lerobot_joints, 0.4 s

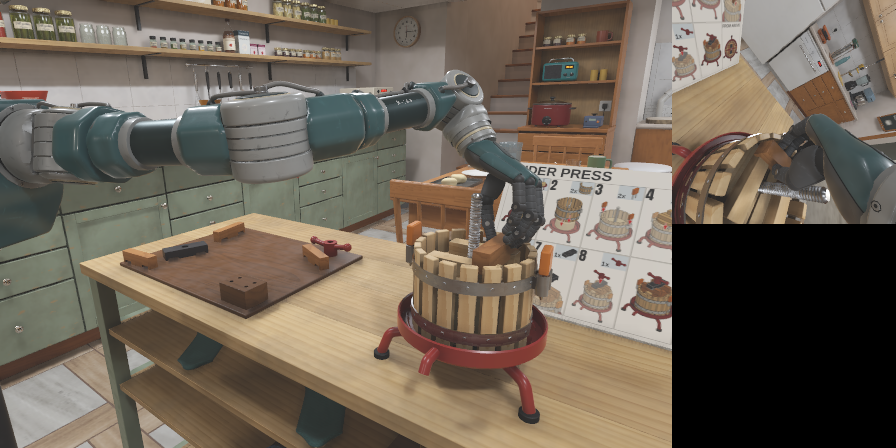R joints 75 102 -71 67 50 -98 67, 186 -789 210, -26 9 -96, -36 -93 2, 19, tips 15 29 124, 21 63 126, 3 63 126, -13 59 121, -27 59 109. Torso joints 632. Base. Camera -463 -725 414, 92 27 -28, 28 -96 -3
{"j1.pos": 74.8, "j2.pos": 102.3, "j3.pos": -70.6, "j4.pos": 67.3, "j5.pos": 50.1, "j6.pos": -98.3, "j7.pos": 66.6, "grip.pos": 20, "thumb_x.pos": 14.6, "thumb_y.pos": 29.1, "thumb_z.pos": 124.4, "index_x.pos": 21.1, "index_y.pos": 63.4, "index_z.pos": 125.7, "middle_x.pos": 3.3, "middle_y.pos": 62.7, "middle_z.pos": 125.6, "ring_x.pos": -12.7, "ring_y.pos": 58.7, "ring_z.pos": 121.2, "little_x.pos": -27.2, "little_y.pos": 59.2, "little_z.pos": 109.0, "t1.pos": 631.8, "forward.pos": 0.0, "left.pos": 0.0, "turn_left.pos": 0.0}

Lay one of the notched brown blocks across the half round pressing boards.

{"j1.pos": 74.8, "j2.pos": 102.3, "j3.pos": -70.6, "j4.pos": 67.3, "j5.pos": 50.2, "j6.pos": -98.3, "j7.pos": 66.5, "grip.pos": 27, "thumb_x.pos": 14.7, "thumb_y.pos": 25.1, "thumb_z.pos": 124.5, "index_x.pos": 21.2, "index_y.pos": 67.0, "index_z.pos": 125.7, "middle_x.pos": 3.2, "middle_y.pos": 66.2, "middle_z.pos": 125.7, "ring_x.pos": -12.6, "ring_y.pos": 63.2, "ring_z.pos": 120.9, "little_x.pos": -27.2, "little_y.pos": 62.4, "little_z.pos": 109.0, "t1.pos": 631.8, "forward.pos": -0.1, "left.pos": -0.2, "turn_left.pos": 0.0}
